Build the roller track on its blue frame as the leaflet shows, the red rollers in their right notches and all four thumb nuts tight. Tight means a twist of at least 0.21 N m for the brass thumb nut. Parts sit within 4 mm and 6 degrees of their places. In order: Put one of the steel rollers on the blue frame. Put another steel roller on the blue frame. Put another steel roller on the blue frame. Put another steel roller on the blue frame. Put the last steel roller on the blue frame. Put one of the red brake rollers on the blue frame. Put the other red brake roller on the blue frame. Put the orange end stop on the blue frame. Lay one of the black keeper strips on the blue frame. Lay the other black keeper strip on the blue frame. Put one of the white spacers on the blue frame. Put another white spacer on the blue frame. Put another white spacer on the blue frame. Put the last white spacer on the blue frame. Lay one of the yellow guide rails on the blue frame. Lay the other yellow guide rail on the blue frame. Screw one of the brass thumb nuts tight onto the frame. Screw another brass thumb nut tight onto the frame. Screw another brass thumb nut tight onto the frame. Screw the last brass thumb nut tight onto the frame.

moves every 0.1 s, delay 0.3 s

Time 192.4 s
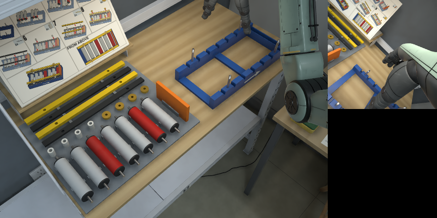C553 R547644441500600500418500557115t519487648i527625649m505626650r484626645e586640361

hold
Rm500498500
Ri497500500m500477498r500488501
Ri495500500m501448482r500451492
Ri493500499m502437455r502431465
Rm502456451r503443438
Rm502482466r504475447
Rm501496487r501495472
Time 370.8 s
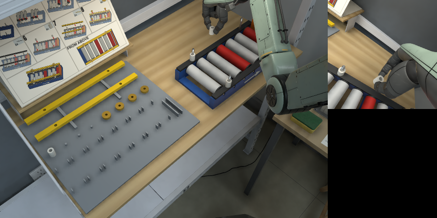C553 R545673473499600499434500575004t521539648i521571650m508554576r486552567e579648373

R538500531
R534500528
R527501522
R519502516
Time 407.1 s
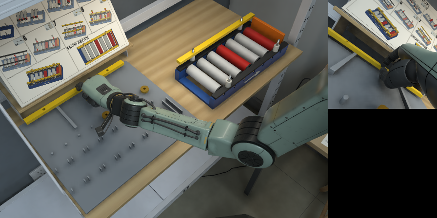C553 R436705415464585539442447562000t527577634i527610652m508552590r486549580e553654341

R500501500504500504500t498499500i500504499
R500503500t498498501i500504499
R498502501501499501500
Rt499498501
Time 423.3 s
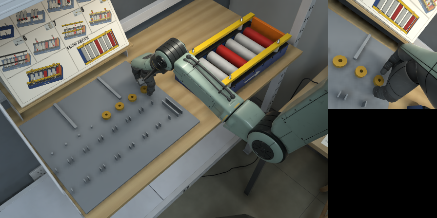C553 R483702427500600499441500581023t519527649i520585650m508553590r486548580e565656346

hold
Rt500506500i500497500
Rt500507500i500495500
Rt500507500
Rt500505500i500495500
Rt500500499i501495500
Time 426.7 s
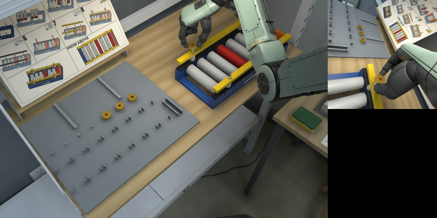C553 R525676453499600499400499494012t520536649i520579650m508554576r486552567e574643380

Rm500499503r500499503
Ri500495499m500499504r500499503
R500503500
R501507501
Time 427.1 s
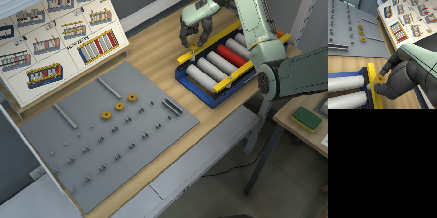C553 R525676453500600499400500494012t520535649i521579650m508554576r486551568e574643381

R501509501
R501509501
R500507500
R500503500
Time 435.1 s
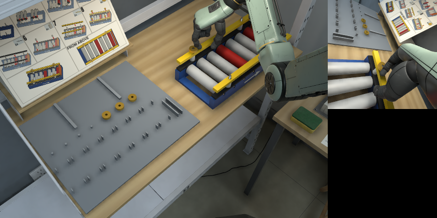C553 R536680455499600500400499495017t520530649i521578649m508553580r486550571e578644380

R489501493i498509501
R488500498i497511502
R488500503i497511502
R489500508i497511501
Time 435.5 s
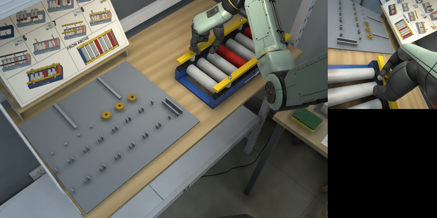C553 R534681449500600500400500494016t520530649i521578649m508553580r486550571e578647375

R492500513i498509501
R495500516
R498500511i499499500
Ri500496499
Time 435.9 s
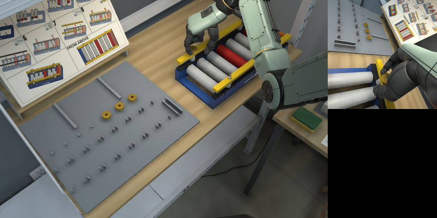C553 R529681450500600500400500493022t520530649i519589651m508553580r486550571e576646376

Ri500495499
Ri500494499
Ri500492499
R502500505i500492499
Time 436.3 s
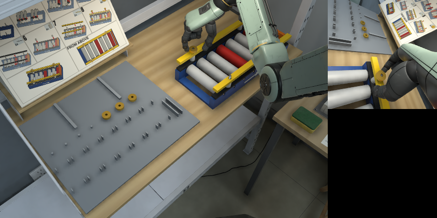C553 R529681454500600500400500494024t520530649i519592651m508553580r486550571e575644379

R504500511i500491499
R507499512i500490499
R509499510i501490499
R511500506i501490499
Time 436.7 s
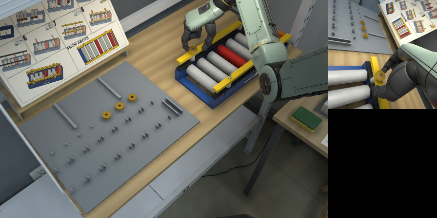C553 R528681455500600500400500494023t520530649i519590650m508553580r486550571e575644380

R511500501i501491499
R510499496i500492499
R509499492i500494499
R506500488
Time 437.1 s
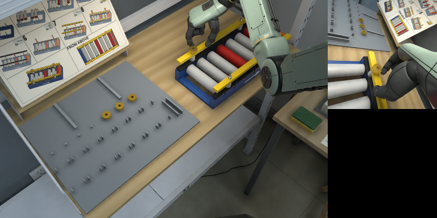C553 R532681459500600500400500494020t520530649i520584650m508553580r486550571e576642383

R503501485i499500499
R500501485i499503500
R497501485i498506501
R494501486i498507501
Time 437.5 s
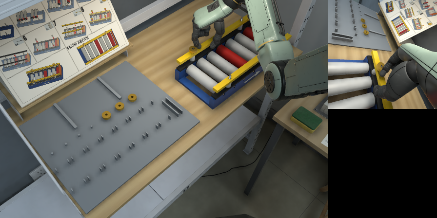C553 R536680456500600500400500495016t520530649i521577649m508553580r486550571e578644381

R491501489i498509501
R489501493i498510501
R488500498i497511502
R489500503i498510502
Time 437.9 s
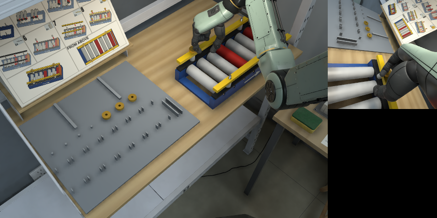C553 R535680450500600500400500494016t520530649i521577649m508553580r486550571e578647376

R490500508i498508501
R492500512i498506500
R495500515
R499500516i499499500
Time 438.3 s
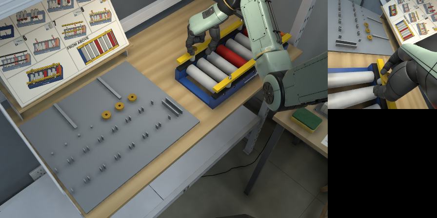C553 R530681449500600500400500494020t520530649i520586650m508553580r486550571e577647375

R502499515i500496500
R505499512i500494500
R508499510i500493499
R509500506i500493499
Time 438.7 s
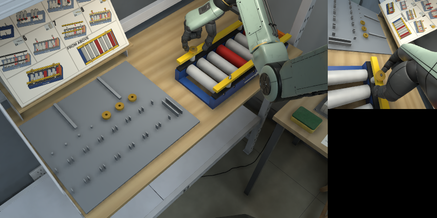C553 R529681455500600499400500494024t520530649i519592651m508553580r486550571e575644380

R510500502i500493499
R510500497i500493499
R510499494i500495499
R513500494
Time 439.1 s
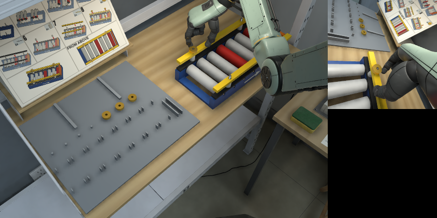C553 R532681459500600500400500494021t520530649i519588650m508553580r486550571e576642383

R514501496
R500500505t500499500i499500500m500500502r500499502
R483499513i500501500m500498504r500499505
R474500508i500502501m500498505r500499506
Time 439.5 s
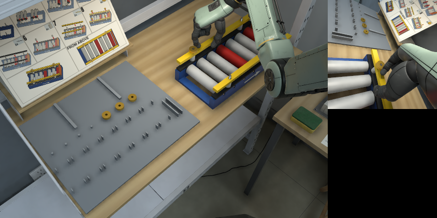C553 R537681457500600500400500494019t520530649i520582649m508553580r486550571e578643382

R473500496m500499504r500499505
R479500483m500500503r500499504
R487500477m500500503
R495501484m500501502
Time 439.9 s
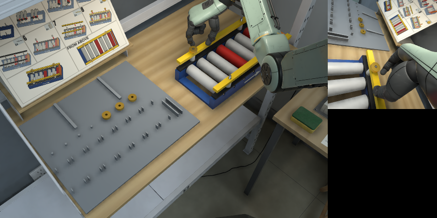C553 R530681460500600499400500494019t520529649i520584650m508551584r486549576e576641385

R499503495m500501502
Rm500501502
Rm500501502
hold
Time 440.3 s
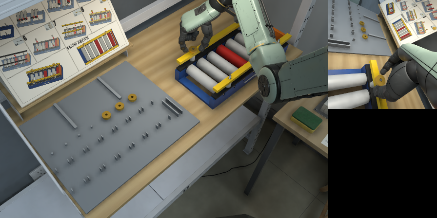C553 R525681453500600500400500494020t520529649i520584650m508551587r487548579e574644379

R500499499
hold
hold
R505499490
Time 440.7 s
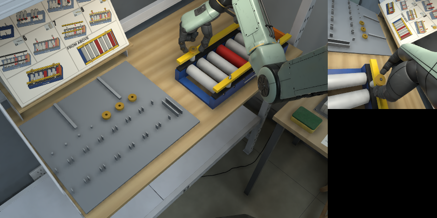C553 R525682453500600500400500494020t520529649i520584650m508552589r487548579e574644379

R510497481
R511498490
R508499503i500496499
R502499513
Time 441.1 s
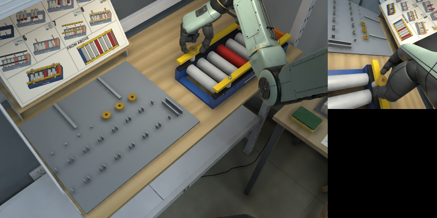C553 R526681451500600500400500494022t520529649i519588651m508552590r487548579e575645377

R499500516
R501500517
R503500517i500493499
R502500516i500491499
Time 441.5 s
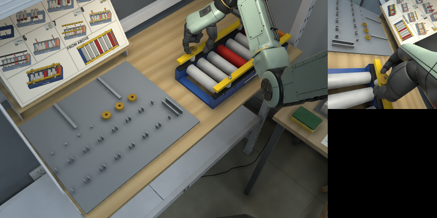C553 R528681451500600500400500493022t520529649i520588651m508552590r487548579e576646377

R498499512i501491499
R493500501i500493499
R490500490i500498499
R492502485i500502500
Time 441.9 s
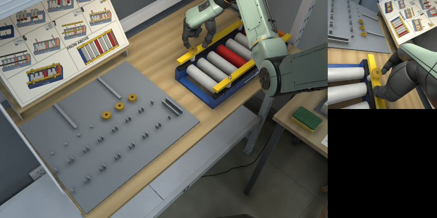C553 R528681458500600500400500494020t520529649i520584650m508552590r487548579e575642383

R496502487i500503501
R500502493
hold
Ri499501500
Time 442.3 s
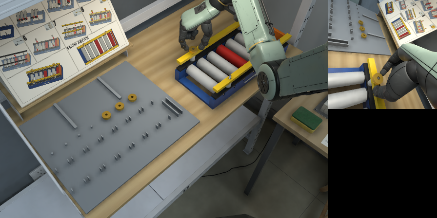C553 R525681454500600500400500494019t520529649i520581649m508552590r487548579e574643381

hold
Rt500502500i500497500
Rt500505500i501494500
Ri501494500
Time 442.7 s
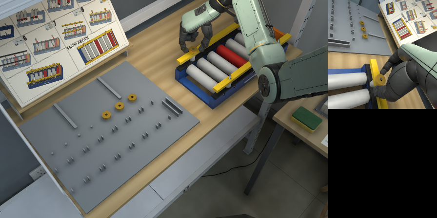C553 R525682453500600500400500494020t520529649i520583650m508552590r487548579e574644379

R500500500t500504500i501494500
Rt500499500i500498500
Rt500509498i501490497m500500498r500501499
Rt501519495i503481494m500499496r500500497
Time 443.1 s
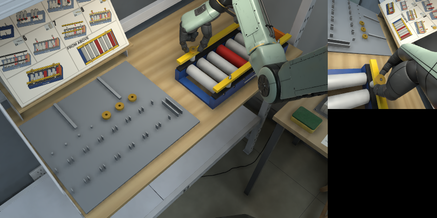C553 R525681453500600500400500494013t520533649i521579651m508552590r487548579e574644379

Rr500500496
R500500500500502500500t501519494i503481494m500500496
R500500500500512500500t501515496i502484495m500500496r500500497
R500500500500523500500t501511497i502487496m500500496r500500497
R500500500500527500500t502513497i502486496m500500496r500501497
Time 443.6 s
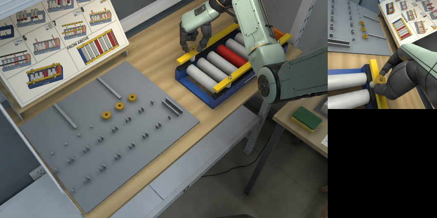C553 R525681453500600500400500494010t520535648i521577650m508552586r487548576e574644379

R500500500501526500500t503512497i501488496m500500496r500501497
R500500500501523500500m500500496r500501497
R500500500500521500500m500501497r500501497
R501500501500520500500
